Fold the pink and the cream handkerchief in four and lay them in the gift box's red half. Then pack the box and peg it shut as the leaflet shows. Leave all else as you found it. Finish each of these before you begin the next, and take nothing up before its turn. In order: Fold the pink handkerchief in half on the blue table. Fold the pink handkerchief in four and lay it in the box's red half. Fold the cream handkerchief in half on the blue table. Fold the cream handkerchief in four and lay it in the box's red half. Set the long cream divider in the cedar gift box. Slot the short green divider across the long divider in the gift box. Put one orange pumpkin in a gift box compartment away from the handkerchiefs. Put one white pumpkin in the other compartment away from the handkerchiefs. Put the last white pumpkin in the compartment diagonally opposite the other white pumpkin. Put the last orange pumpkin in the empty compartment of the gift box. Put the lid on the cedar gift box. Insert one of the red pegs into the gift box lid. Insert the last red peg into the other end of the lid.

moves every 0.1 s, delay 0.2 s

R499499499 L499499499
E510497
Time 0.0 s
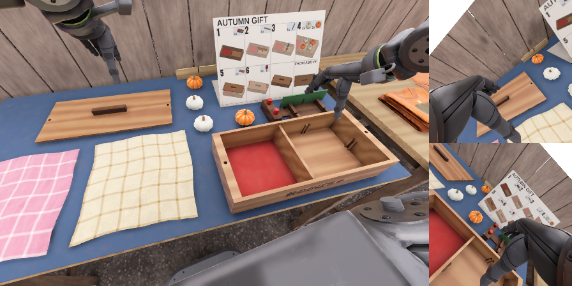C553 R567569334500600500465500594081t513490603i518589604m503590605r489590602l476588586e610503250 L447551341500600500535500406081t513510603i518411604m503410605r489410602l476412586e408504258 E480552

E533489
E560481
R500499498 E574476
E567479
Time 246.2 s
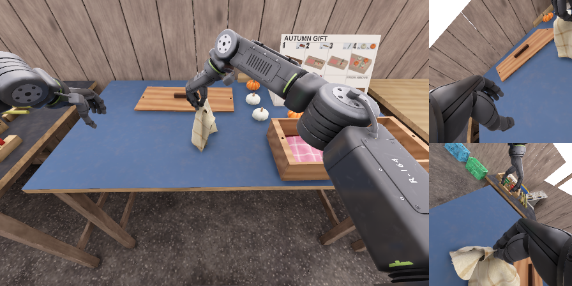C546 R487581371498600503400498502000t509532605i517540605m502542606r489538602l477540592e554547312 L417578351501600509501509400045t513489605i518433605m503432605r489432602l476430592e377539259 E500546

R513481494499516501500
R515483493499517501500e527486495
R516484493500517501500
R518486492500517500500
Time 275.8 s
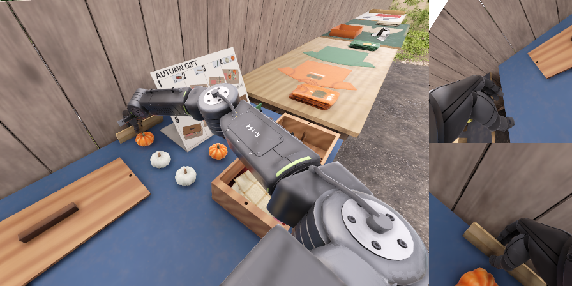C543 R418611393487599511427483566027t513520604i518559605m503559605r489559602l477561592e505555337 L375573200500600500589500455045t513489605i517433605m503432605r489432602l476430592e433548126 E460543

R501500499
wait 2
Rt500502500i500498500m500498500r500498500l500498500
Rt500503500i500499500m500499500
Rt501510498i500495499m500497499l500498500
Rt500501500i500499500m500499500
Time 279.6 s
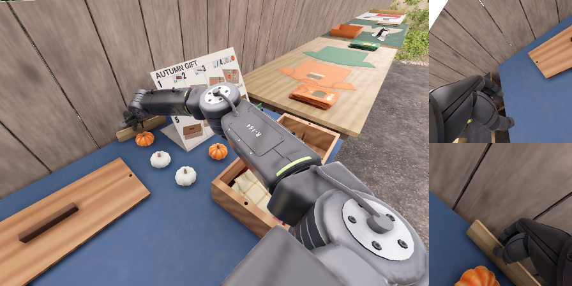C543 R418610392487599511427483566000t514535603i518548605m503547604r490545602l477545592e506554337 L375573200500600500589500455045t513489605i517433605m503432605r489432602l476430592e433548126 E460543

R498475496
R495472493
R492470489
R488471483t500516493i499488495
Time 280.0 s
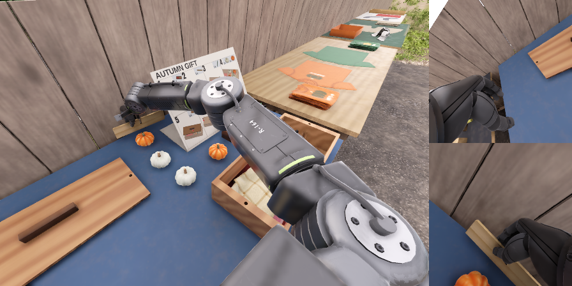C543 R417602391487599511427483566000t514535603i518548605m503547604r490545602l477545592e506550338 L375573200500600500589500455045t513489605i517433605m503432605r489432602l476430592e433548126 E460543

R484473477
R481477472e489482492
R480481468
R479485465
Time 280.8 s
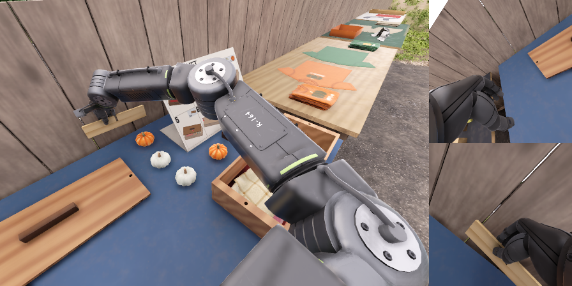C543 R404589371487599511427483566000t514535603i519548605m503547604r489546602l477545592e500540333 L375574200500600500589500455045t513489605i517433605m503432605r489432602l476430592e433548127 E460543

R502489459e502480496
R514488463498500498500e512477500
R524489467498500498500
R532490471498500498500
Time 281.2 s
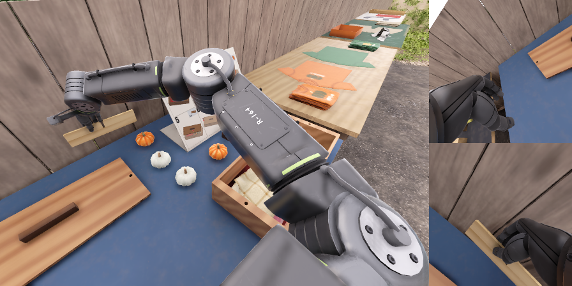C543 R403585357489599510426486566000t514535603i519548605m503547604r489546602l477545592e500533332 L375574200500600500589500455045t513489605i517433605m503432605r489432602l476430592e433548127 E460543

R536492474498500498500
R538493475498500498500
R539495476497499497500t499516493
R539496476e530488505
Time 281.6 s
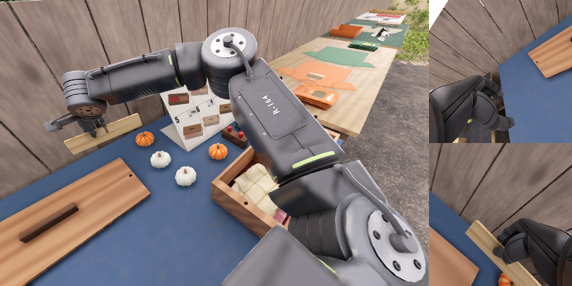C543 R414582347491599508426488566000t514535603i519548605m503547604r489546602l477545592e510527335 L375573200500600500589500455045t513489605i517433605m503432605r489432602l476430592e433548127 E460543

R539498477497500497500e529488504
R540499477
R541499479498500497500
R541500481498499497500
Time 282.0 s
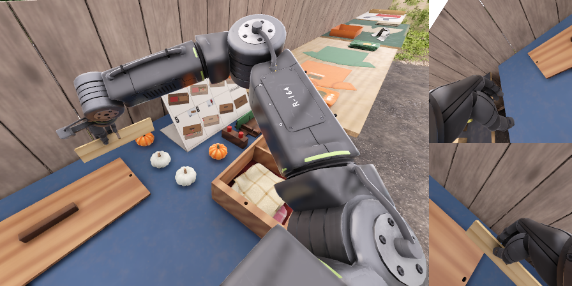C543 R427581339494600506426491566000t514535603i519548605m503547604r489546602l477545592e521523336 L375573200500600500589500455045t513489605i517433605m503432605r489432602l476430592e433548127 E460543

R542499483
R541500485498500498500e532496501
R541499487497500498500
R539500489
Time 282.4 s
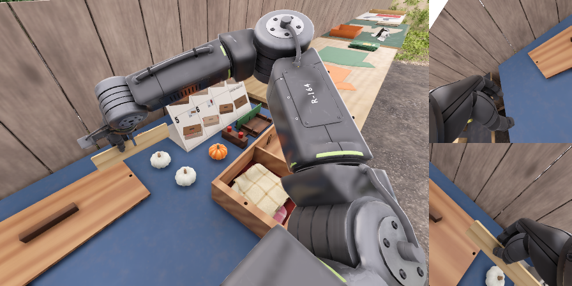C543 R443581332496600504425494566000t514535603i519548605m503547604r489546602l477545592e532522337 L375574201500600500589500455045t513489605i517433605m503432605r489432602l476430592e433548127 E460543

R537500490498500497500
R534500492i498487495
R530500494498500498500
R525500496
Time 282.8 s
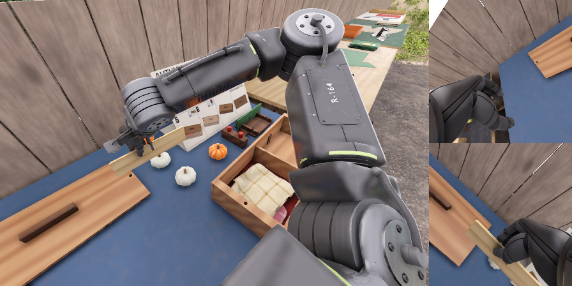C543 R454581329498600502425497566000t514535603i518548605m503547604r489546602l477545592e543523337 L375573201500600500589500455045t513489605i517433605m503432605r489432602l476430592e432548127 E460543

R520500496499499499500
R515500497
R510499498499500499500
hold
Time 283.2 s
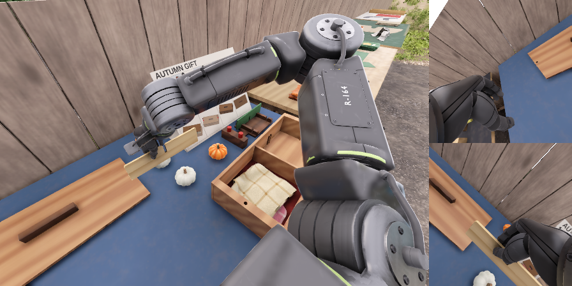C543 R461581327499600501425499566000t513535603i517547605m503547604r489545602l477545592e550524337 L374573201500600500589500455045t513489605i517433605m503432605r489432602l476430592e432548127 E460543

hold
hold
R504500501
R506499502
R511499506
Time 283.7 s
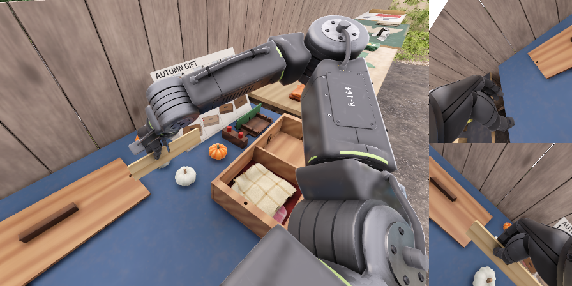C543 R462581327499600500425500566000t513535603i517547605m503547604r489545602l477545592e552525337 L374573201500600500589500455045t513489605i517433605m503432605r489432602l476430592e432548127 E460543

R515499508501499500500
R520498512e526508496
R525498515501499501500e532511494
R529498518
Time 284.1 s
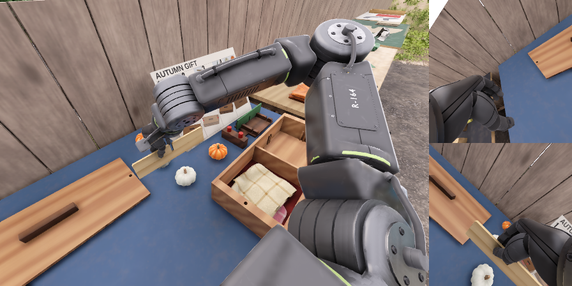C543 R466581329500600500425500566000t513535603i517547605m503547604r489545602l477545592e558527336 L375574201500600500589500455045t513489605i517433605m503432605r489432602l476430592e432548127 E460543

R533498520501499501500
R536498521
R539498523501498501500
R540497523
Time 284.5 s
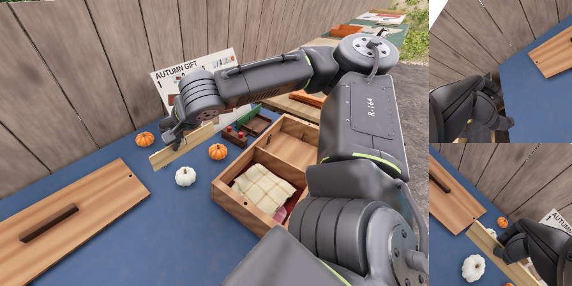C543 R476581336498600501424498565000t513535603i517547605m503547604r489545602l477545592e572534333 L375574201500600500589500455045t513489605i517433605m503432605r489432602l476430592e432548127 E460543

R541497523501499501500
R542498523501499501500
R542498523
R542498523501498501500
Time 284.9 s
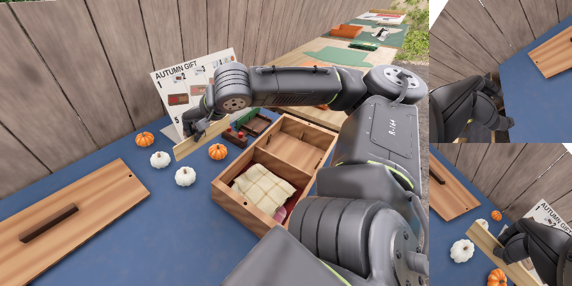C543 R490580344497600502423496563000t513535603i517547605m503547604r489545602l477545592e586547326 L374574201500600500589500455045t513489605i517433605m503432605r489432602l476430592e432548127 E460543

R542498522t499515493i499487494m501497499
R543498522e520533476
R543498522501499501500e516529477
R542499520501498501500e515523477
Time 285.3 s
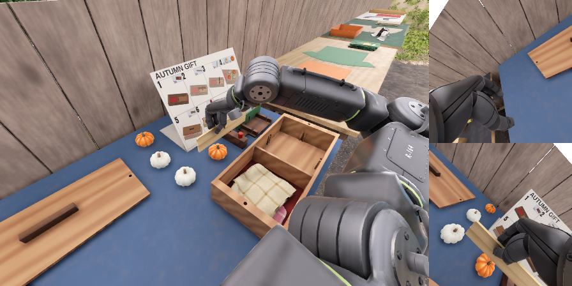C543 R504579352495600503422495562000t513535603i516547605m504547604r489545602l477545592e596558317 L374574201500600500589500455045t513489605i517433605m503432605r489432602l476430592e432548127 E460543

R543499519e514515477
R544499517501499500500e516509475
R545499516501499501500e515504475
R546500513e514502475
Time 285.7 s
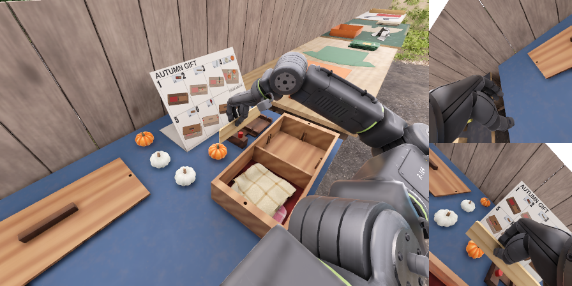C543 R521578360493600503421493560000t512534603i515547605m504547605r489545602l477545592e601565308 L374573201500600500589500455045t513489605i517433605m503432605r489432602l476430592e432548127 E460543

R547500510501498501500e514501473
R547501505e513498473
R547501501e514495470
R546502496501499500500e514492468
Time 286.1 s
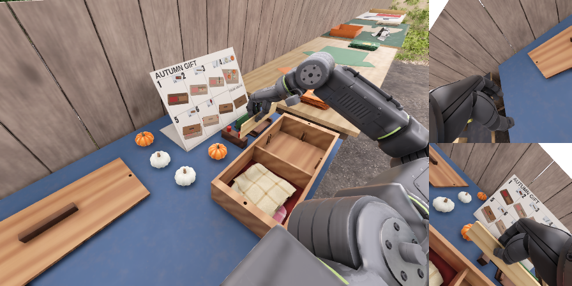C543 R536579364492600504420491559000t512534603i515547605m504547605r489545602l477545592e606565299 L374573201500600500589500455045t513489605i517433605m503432605r489432602l476430592e432548127 E460543

R545502491501499501500e513492465
R542504487e512488464
R538505486500499500500e510487466
R534508487500499500500e508486469
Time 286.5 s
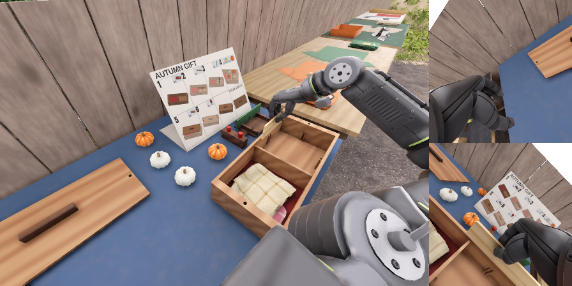C543 R553580362490599505419489558000t512534603i515547605m504547605r489545602l477545592e610563287 L374573201500600500589500455045t513489605i517433605m503432605r489432602l476430592e432548127 E460543

R529510489
R522513491
R515514494
R509512497
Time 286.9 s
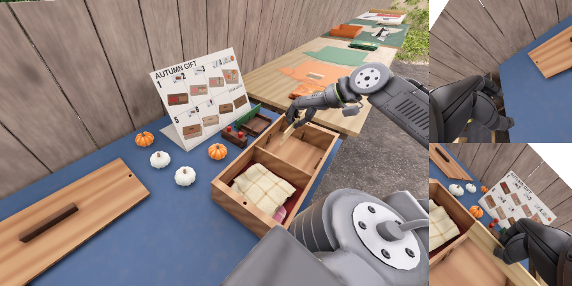C543 R563583358490599505418489557000t512534603i515547605m504547605r489545602l477545592e613560277 L374573201500600500589500455045t513489605i517433605m503432605r489432602l476430592e432548127 E460543

R504509499
hold
Rt501516493m500498499
hold
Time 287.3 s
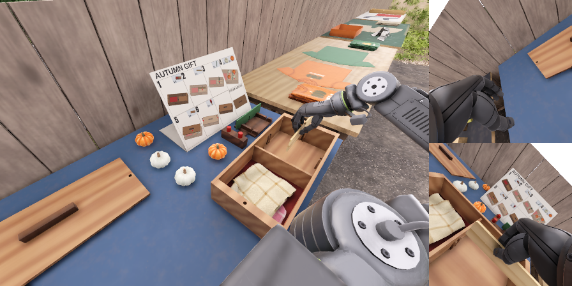C543 R567587357490599505418489557000t512534603i515547605m504547605r489545602l477545592e613561275 L374573201500600500589500455045t513489605i517433605m503432605r489432602l476430592e432548127 E460543

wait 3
R499500500
hold
hold
R498500500
R496501498
R495502497501500499500
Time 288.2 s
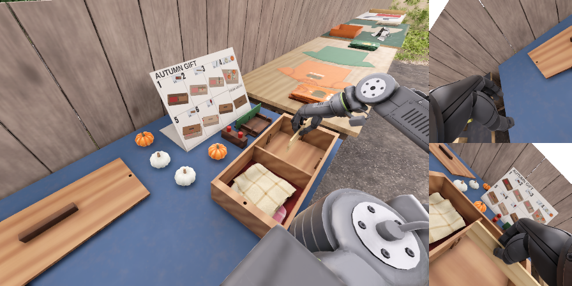C543 R566587357490599505418489557000t512534603i515547605m504547605r489545602l477545592e613561275 L374573201500600500589500455045t513489605i517433605m503432605r489432602l476430592e432548127 E460543

R495503496
R495504497501500499500
R496504498
R497505498
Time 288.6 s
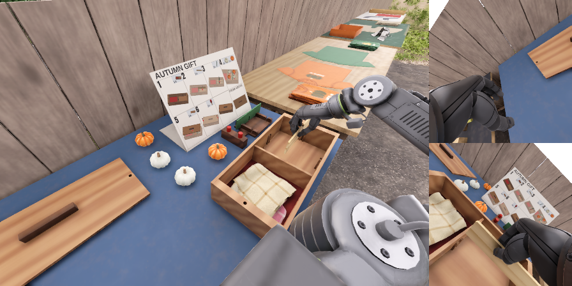C543 R565588356491599506418489557000t512534603i515547605m504547605r489545602l477545592e613561274 L374573201500600500589500455045t513489605i517433605m503432605r489432602l476430592e432548127 E460543

R498506499t502516493
R499507500
R500506500501500500500
R500504500
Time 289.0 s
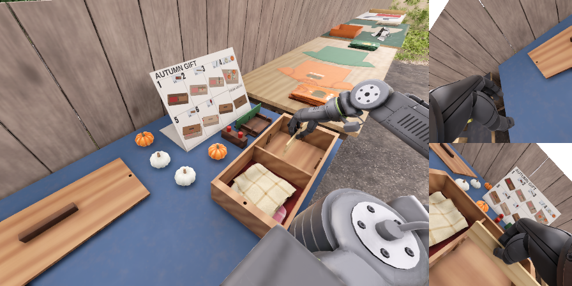C543 R564590355491599506418489557000t512534603i515547605m504547605r490545602l477545592e613561273 L374573201500600500589500455045t513489605i517433605m503432605r489432602l476430592e432548127 E460543

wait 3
R500500500
R502501501
R502502501
R502503501
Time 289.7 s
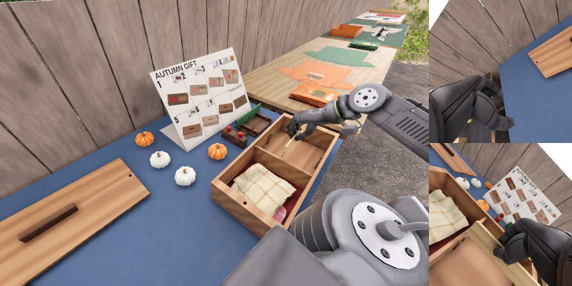C543 R564591355491599507418489557000t512534603i515547605m504547605r490545602l477545592e613561273 L374573201500600500589500455045t513489605i517433605m503432605r489432602l476430592e432548127 E460543

R501503500
R500504500
R499505500
R499506500
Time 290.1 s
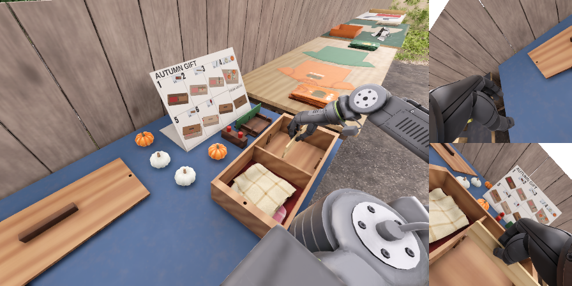C543 R565592356491599507418489557000t512534603i515547605m504547605r490545602l477545592e613562273 L374573201500600500589500455045t513489605i517433605m503432605r489432602l476430592e432548127 E460543

R500506500
R500507500
R500507500
R500507500
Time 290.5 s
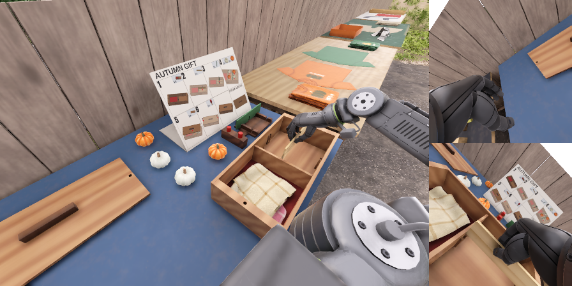C543 R565594356491599507418489557000t512534603i515547605m504547605r490545602l477545592e613562273 L374573201500600500589500455045t513489605i517433605m503432605r489432602l476430592e432548127 E460543

R500505500
R500503500
hold
hold
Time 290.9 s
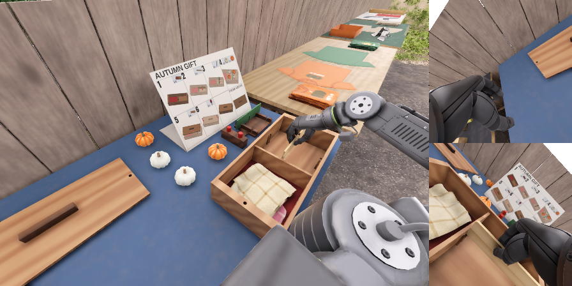C543 R565597356491599507418489557000t512534603i515547605m504547605r490545602l477545592e613562272 L374573201500600500589500455045t513489605i517433605m503432605r489432602l476430592e432548127 E460543

hold
R499500500
R499501500
R499503500
R500503500
R500504500
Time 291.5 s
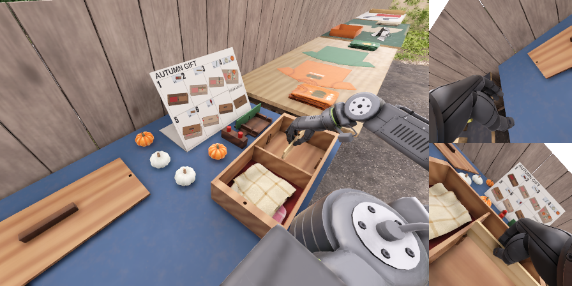C543 R565597356491599507418489557000t512534603i515547605m504547605r490545602l477545592e613562272 L374573201500600500589500455045t513489605i517433605m503432605r489432602l476430592e432548127 E460543

R500504500t503515494i502488495m499498499r500498499
R500504500
R500504500
R499504499i499491496
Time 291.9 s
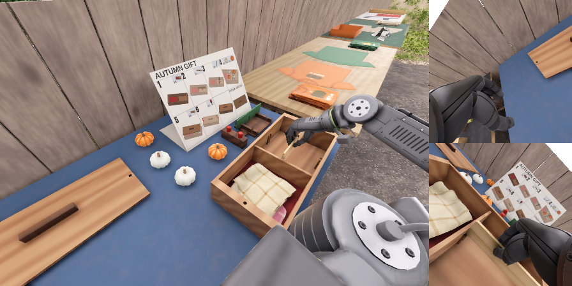C543 R565599356491599507418489557000t513534603i518547605m503547604r489545602l477545592e613563272 L374573201500600500589500455045t513489605i517433605m503432605r489432602l476430592e432548127 E460543

R499505499
R499505499
R499506499t501517493i499489496l500499500
R499507499
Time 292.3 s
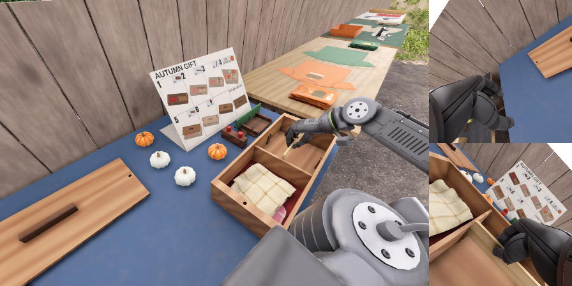C543 R565600356491599507418489557000t514534603i518547605m503547604r489545602l477545592e613563272 L374573201500600500589500455045t513489605i517433605m503432605r489432602l476430592e432548127 E460543

R499507499
R499507499
R499507499e499504501
R499507499e499504501
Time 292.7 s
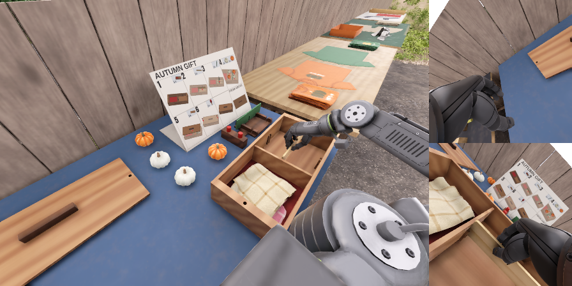C543 R565603356491599507418489557000t514535604i518548605m503547604r489545602l477544592e613563272 L374573201500600500589500455045t513489605i517433605m503432605r489432602l476430592e432548127 E460543

R499507499e499504501
R499507499
R499507499
R499507499
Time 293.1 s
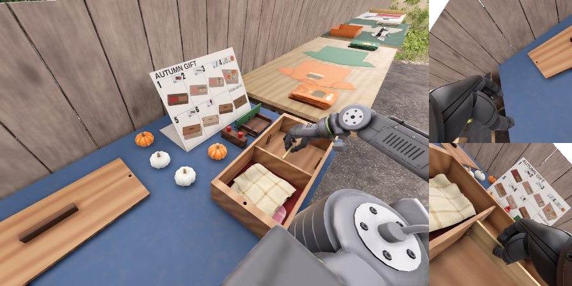C543 R565606356491599507418489557000t514535604i518548605m503547605r489545602l477544592e612565272 L374573201500600500589500455045t513489605i517433605m503432605r489432602l476430592e432548127 E460543

R499506499
R499505499
R499505499
R499505499
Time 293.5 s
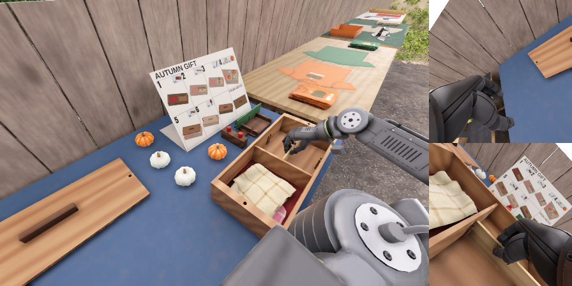C543 R565608356491599507418489557000t514535603i518548605m503547605r489545602l477544592e612565272 L374573201500600500589500455045t513489605i517433605m503432605r489432602l476430592e432548127 E460543

R499504499
R499504499t500516493i499488494m501497499r500498499
R499503499
R499503499
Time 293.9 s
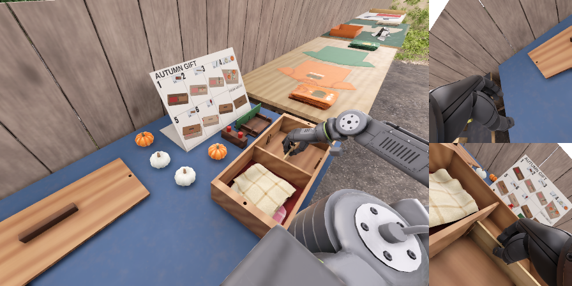C543 R565609356491599507418489557000t513535603i519548605m503547605r489546602l477544592e612565272 L374573201500600500589500455045t513489605i517433605m503432605r489432602l476430592e432548127 E460543

R499499500
hold
hold
hold
hold
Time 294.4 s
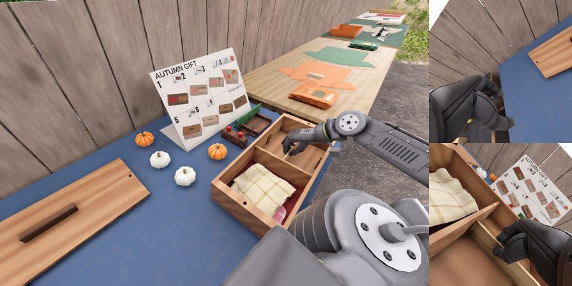C543 R565609356491599507418489557000t513535603i520548605m504547605r489546602l477544592e612565272 L374573201500600500589500455045t513489605i517433605m503432605r489432602l476430592e432548127 E460543

R500500499
R499500499t500510496i498492497m500498499r500499500
Rt500502499i499498499m500499500r500499500
Rt500499500i500501500m500501500r500501500l500501500
Rt500499500i501501500m500502500r500502500l500502500
Rt500499500i501502500m500503500r500503500l500503500
Rm500502500r500502500
Rt500497500i500503500m500503500r500503500l500503500
Rt500497500i500503500m500503500r500503500l500503500
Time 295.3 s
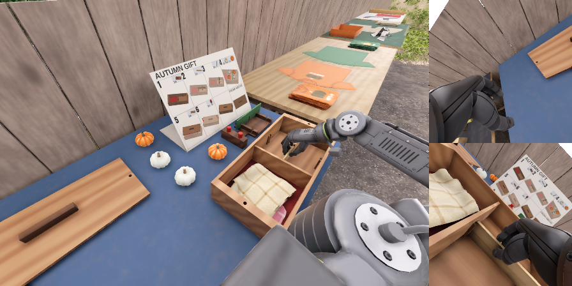C543 R565609356491599507418489557005t513532604i520550605m504549605r489548602l477547592e612565272 L374573201500600500589500455045t513489605i517433605m503432605r489432602l476430592e432548127 E460543

Rt500495500r500505500l500506500
Rt500496500i499501500m500502500l500506500
Rt500494500i498503500m500503500r501505500l500507500
Rt500494500i498503500m500504500r501504500l500506500
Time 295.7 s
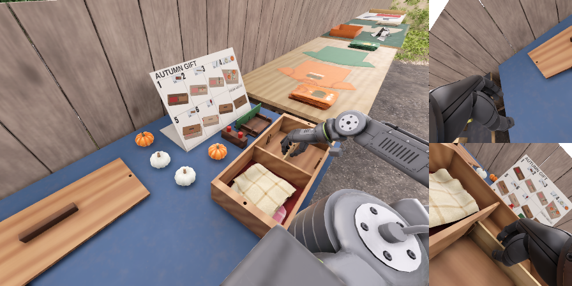C543 R565609356491599507418489557011t513529604i520553605m504553605r489552602l477551592e612565272 L374573201500600500589500455045t513489605i517433605m503432605r489432602l476430592e432548127 E460543

hold
hold
R500499500t500497500i500503500m500503500r500503500l500504500
R500497500r500503500l500503500
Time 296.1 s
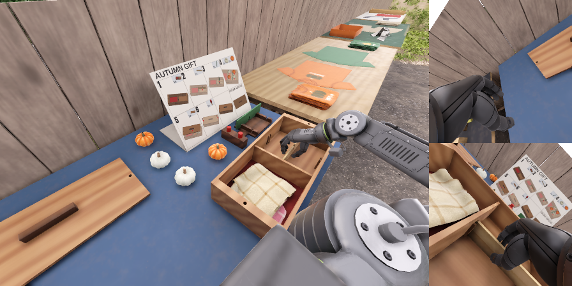C543 R565609356491599507418489557021t513522604i518556605m504557605r490557602l477558592e612565272 L374573201500600500589500455045t513489605i517433605m503432605r489432602l476430592e432548127 E460543

R500496500
R500495500
R500493500
R500490500
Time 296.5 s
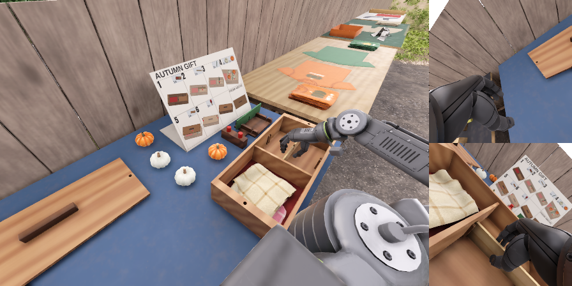C543 R565608356491599507418489557026t513520604i518559605m503559605r490559602l477561592e612565272 L374573201500600500589500455045t513489605i517433605m503432605r489432602l476430592e432548127 E460543

R499486500
R499481501
R499481501
R499486501
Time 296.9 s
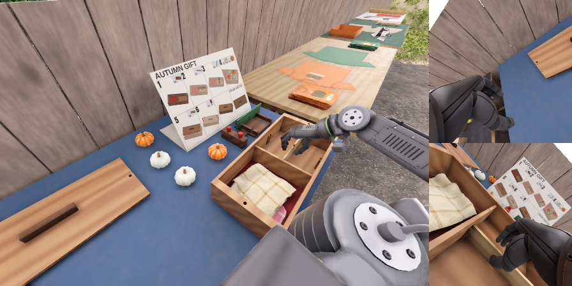C543 R565604356491599507418489557026t513520604i518559605m503559605r490560602l477561592e613564272 L374573201500600500589500455045t513489605i517433605m503432605r489432602l476430592e432548127 E460543

hold
hold
hold
R499489502
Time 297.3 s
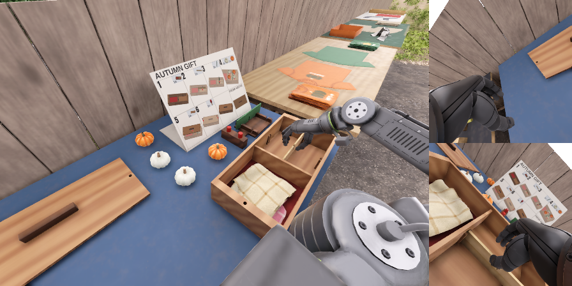C543 R564600356491599507418489557026t513520604i518559605m503559605r490560602l477561592e613563273 L374573201500600500589500455045t513489605i517433605m503432605r489432602l476430592e432548127 E460543

R498479505
R497470509
R495469513
R493473520500501500500
R492479527
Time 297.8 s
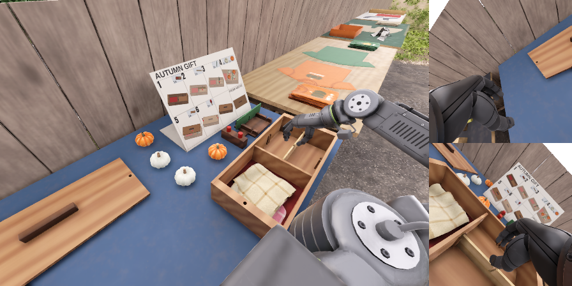C543 R564593358491599507418489557026t513520604i518559605m503559605r490560602l477561592e613560276 L374573201500600500589500455045t513489605i517433605m503432605r489432602l476430592e432548127 E460543

R492486533e493496535
R492490536500501500500
R492493538
R492495538
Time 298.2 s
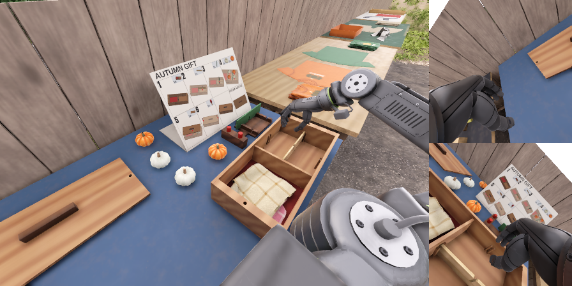C543 R561586368491599506419489557026t513520604i518559605m503559605r490560602l477561592e611558288 L374573201500600500589500455045t513489605i517433605m503432605r489432602l476430592e432548127 E460543

R492497538500501499500
R493498538
R493499538501502500500
R493500538
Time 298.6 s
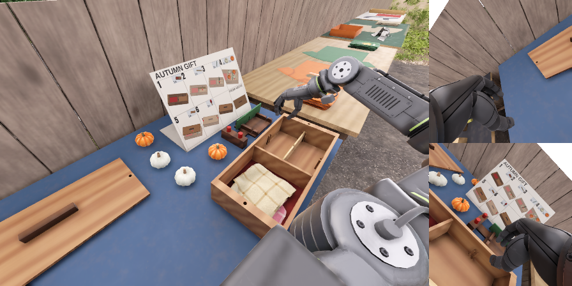C543 R559584383492600506419490558026t513520604i518559605m503559605r490560602l477561592e606556300 L374573201500600500589500455045t513489605i517433605m503432605r489432602l476430592e432548127 E460543

R492501538
R492501538501501499500
R491502537
R491504537
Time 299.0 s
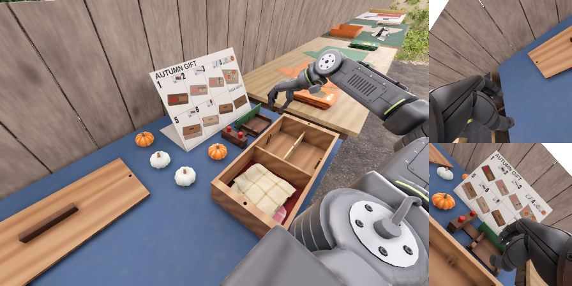C543 R556584394491599506420489559026t513520604i518559605m504559605r490560602l477561592e599554312 L374573201500600500589500455045t513489605i517433605m503432605r489432602l476430592e432548127 E460543

R490506536501502500500
R489508536
R487512533
R485517529500501499500
